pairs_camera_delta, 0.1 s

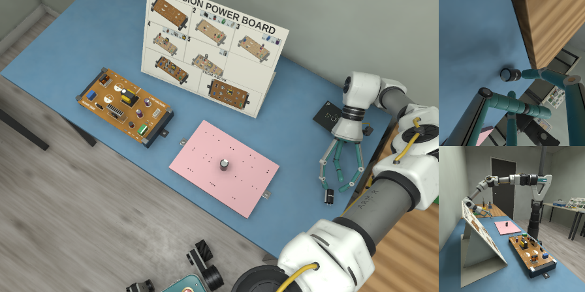R 333 116 977, -16 95 28, -8 27 -96, 55, tips 0 54 154, 21 12 199, -21 12 199. Base. Camera 983, 3 -34 -94

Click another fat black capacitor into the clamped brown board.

position x=-4 y=+22 z=+17 rotation rx=+0.2 ry=+0.3 rz=+0.6 grip=+1 thumb thumb_x=+0 thumb_y=+0 thumb_z=+0 index index_x=+1 index_y=+0 index_z=+0 middle middle_x=+0 middle_y=+0 middle_z=+0 | base forward=+0 left=+0 turn_left=+0.0
